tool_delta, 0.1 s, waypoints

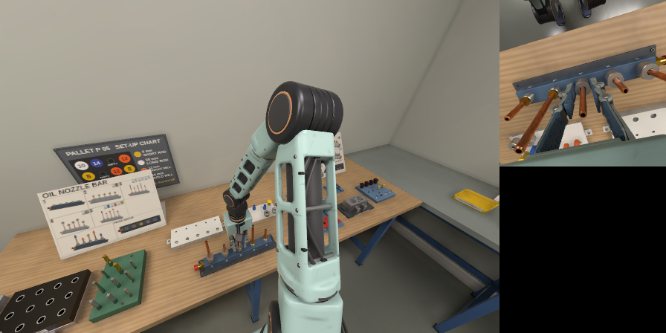R -45 661 403, 0 100 0, -93 0 -37, 30. Base. Camera 739, 0 55 83, 100 0 0

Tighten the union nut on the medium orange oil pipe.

R499500500500500583470 B500500500
